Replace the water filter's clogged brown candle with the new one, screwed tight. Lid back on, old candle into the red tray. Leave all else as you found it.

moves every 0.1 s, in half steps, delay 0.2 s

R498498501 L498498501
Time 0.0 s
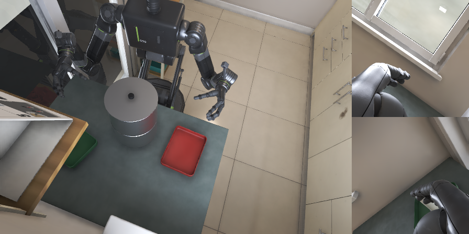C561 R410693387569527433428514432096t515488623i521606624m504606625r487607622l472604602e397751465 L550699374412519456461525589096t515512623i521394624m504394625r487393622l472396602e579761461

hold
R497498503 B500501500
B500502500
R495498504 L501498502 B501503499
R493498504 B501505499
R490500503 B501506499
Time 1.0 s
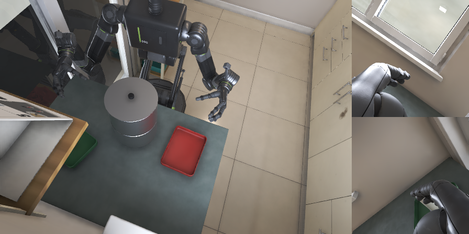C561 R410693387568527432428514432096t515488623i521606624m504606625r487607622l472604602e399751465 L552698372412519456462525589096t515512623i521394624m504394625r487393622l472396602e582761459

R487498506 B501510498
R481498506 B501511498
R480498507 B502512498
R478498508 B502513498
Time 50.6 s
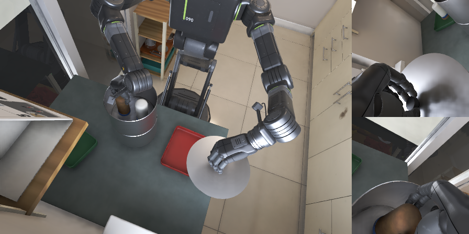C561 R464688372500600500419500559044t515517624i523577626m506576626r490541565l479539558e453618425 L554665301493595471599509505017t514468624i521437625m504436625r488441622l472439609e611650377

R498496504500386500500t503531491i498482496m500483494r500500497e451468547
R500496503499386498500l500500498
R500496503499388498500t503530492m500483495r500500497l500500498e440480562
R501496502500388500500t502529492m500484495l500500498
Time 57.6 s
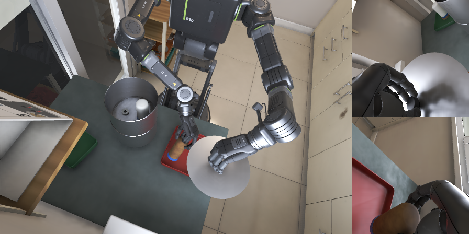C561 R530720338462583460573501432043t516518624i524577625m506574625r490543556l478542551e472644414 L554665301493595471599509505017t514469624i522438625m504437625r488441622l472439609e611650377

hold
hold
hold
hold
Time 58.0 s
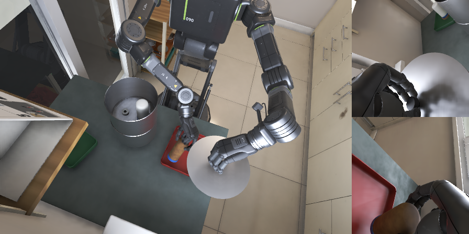C561 R530721338462583459573500432043t516518624i524577625m506574625r490543556l478542551e472645414 L554665301493595471599509505017t514469624i522438625m504437625r488441622l472439609e611650377

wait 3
R497510503t500520496i499488498m500492498
R497524505t499518496i499489498m500493498
R504534515t499516497i499490498e514520498
R515532521502502499500t500515498i498491499m500494499e517524499
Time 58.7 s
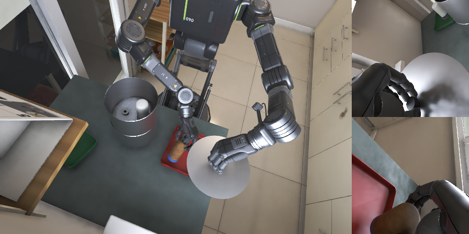C561 R530723338462583459573500432043t515518624i524577625m506574625r490543556l478542551e472647414 L554665301493595471599509505017t514469624i522438625m504437625r488441622l472439609e611650377

R526528531503500497500t501514498e510536502
R530530538505500496500m500495499e505548506
R528536542508500494500t504513498i499492499e504544507
R525540536509502492500e503548510
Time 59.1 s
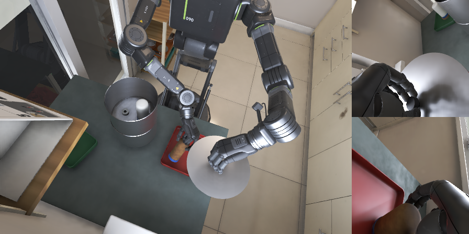C561 R534729343463584460573500432043t512517624i524577626m506574625r490543556l478542551e473653415 L554665301493595471599509505017t514469624i522438625m504437625r488441622l472439609e611650377

R524546532512500490500e503556513
R523548530514500488500
R516544525514500486500t501513498m500496500
R512538521514500486500
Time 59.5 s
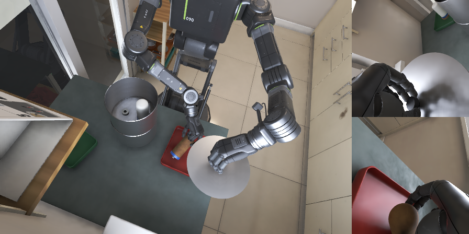C561 R540737350468588466573500431044t515516624i524577626m506574625r490543556l478542551e474663417 L554665301493596471599509505017t514469624i522438625m504437625r488441622l472439609e610650377

R506528513511500488500
R504516507506500492500i499493499
R501508504
R500506506
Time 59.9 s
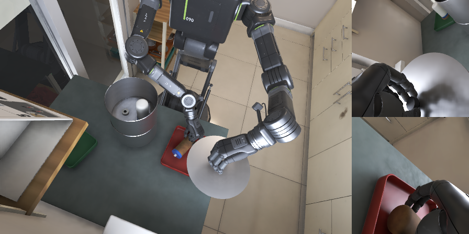C561 R543745353475593474573500431044t513517624i524576626m506574626r490543556l478542551e475666418 L554665301493595471599509505017t514469624i522438625m504437625r488441622l472439609e611650377

Rt505513499
hold
hold
R500508506503500500500t502507500i500497500m500498500
Rt500501500i500501500m500500501
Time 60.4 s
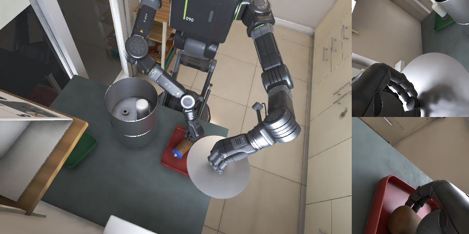C561 R543745353476594474573500431044t513516624i523576626m506574625r490543556l478542551e475667418 L554665301493595471599509505017t514469624i522438625m504437625r488441622l472439609e611650377

R500508506502500499500t500499500i500501500m500501500
Rt501499500i500502500m500502500
Rt501498500i500502500m500502500
R497498505t501498500i500503500m500502500
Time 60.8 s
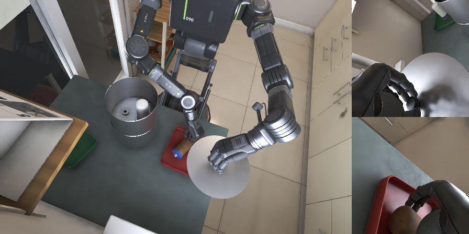C561 R543745353476594475573500431048t512514624i523577626m506576626r490543556l478542551e475667418 L554665301493595471599509505017t514469624i522438625m504437625r488441622l472439609e611650377

R501484507t502492500i500508500m500509500r500498503l500499503
R506468510t502493500m500511499r500499503
R509452513t502496500m500507499r500498506l501498506
R504440515500502500500m500501500r500499504l500499504e489464491
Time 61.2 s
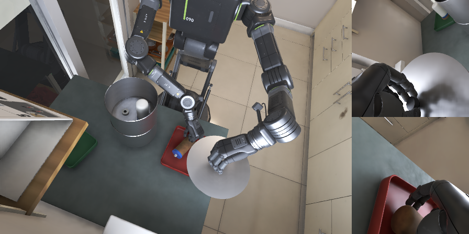C561 R544744354477594475573500431059t513509624i523583626m506583626r490542558l478541552e474666418 L554665301493595471599509505017t514469624i522438625m504437625r488441622l472439609e611650377

R488424510499508498500l500500503e475454492
R468410506496516495500r500500502l500500502e459450498
R452400502495520494500r500500502
R448398500496520493500r500500502
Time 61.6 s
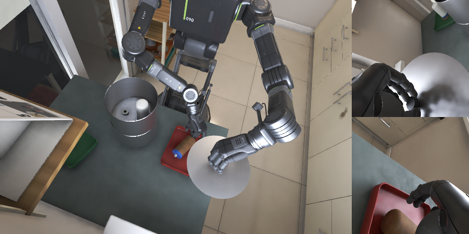C561 R543731356476594475570499429064t515507624i523586626m506587625r490541562l478540557e468657417 L554665301493595471599509505017t514469624i522438625m504437625r488441622l472439609e611650377

R443396498498522494500i501500500r500500502l501500501
R443396498498522494500e454444513
R445398497495522494500e458446515
R445398497495522494500r500499501l500499501e463444515
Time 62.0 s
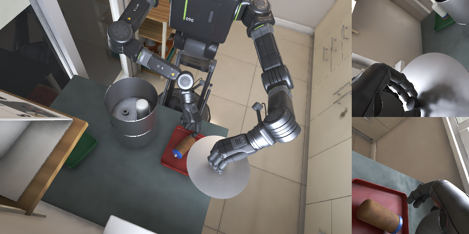C561 R532711355477594476558493419064t515507624i524586626m506587626r490541565l479540559e457647420 L554665301493595471599509505017t514469624i522438625m504437625r488441622l472439609e611650377

R443400498495522494500
R442400499495524494500
R436404499496526493500
R428408498496528493500
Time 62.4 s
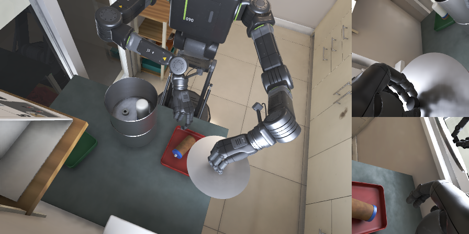C561 R521690354478594475545487411064t515507624i524586626m506587626r490540566l479539560e449637424 L554665301493595471599509505017t514469624i522438625m504437625r488441622l472439609e611650377

R418418496495530491500e463460531
R410428495494534490500
R401442495491538489500
R394454496491540489500
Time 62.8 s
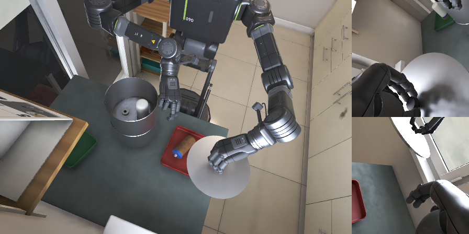C561 R506673353479595477525482405064t515507624i524586626m506587626r490540566l478539560e441629431 L554665301493595471599509505017t514469624i522438625m504437625r488441622l472439609e611650377

R388466495492540488500
R385474495492542488500e464496538
R385480495492542488500
R387482494491542489500
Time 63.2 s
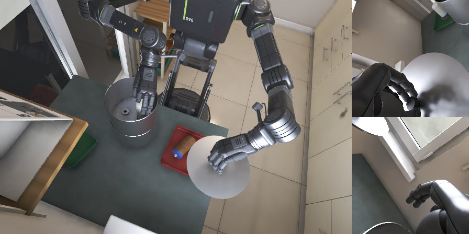C561 R484664352481595477495476403064t515507624i524586626m506587626r490540566l478539560e432628439 L554665301493595471599509505017t514469624i522438625m504437625r488441622l472439609e611650377

R385484495490542488500
R385486495490542488500
R384492493492540488500e484504521
R387502494495538488500e486506520
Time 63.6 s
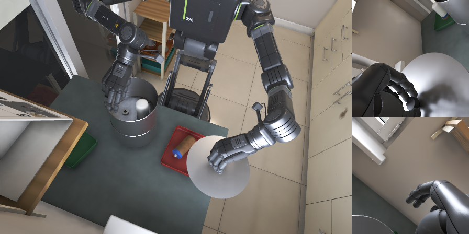C561 R461661350482596476465471411064t515507624i524586626m506587626r490540566l478539560e427630446 L554665301493595471599509505017t514469624i522438625m504437625r488441622l472439609e611650377

R390516494498534488500e489512515
R394534496501528489500e489518515
R398552494504522489500
R408564494508514491500
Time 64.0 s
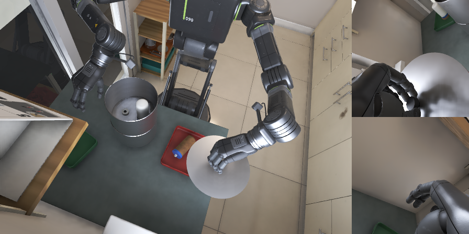C561 R438663349485596478441474424064t515507624i524586626m506587626r490540566l478539560e424632450 L554665301493595471599509505017t514469624i522438625m504437625r488441622l472439609e611650377

R420576495509508492500
R428584495509504492500
R434588496510502494500
R434590496512500492500e511528482
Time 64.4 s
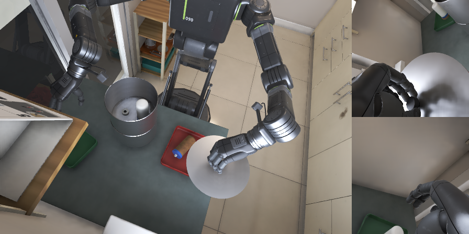C561 R419677347490598485433482428064t515507624i524586626m506587626r490540566l478539560e423639451 L554665301493595471599509505017t514469624i522438625m504437625r488441622l472439609e611650377

R434590496512500492500
R436584496510500494500
R445576497510500494500
R453564498509500495500
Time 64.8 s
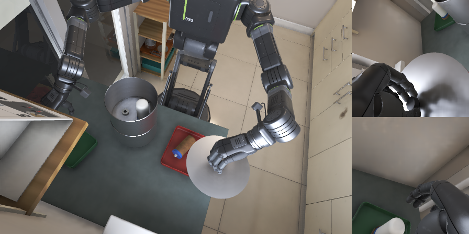C561 R406696346496600494432493427064t515507624i524586626m506587626r490540566l478539560e426645447 L554665301493595471599509505017t514469624i522438625m504437625r488441622l472439609e611650377

R469544497505500496500
R482526500502500499500
R494508502500500500500
hold
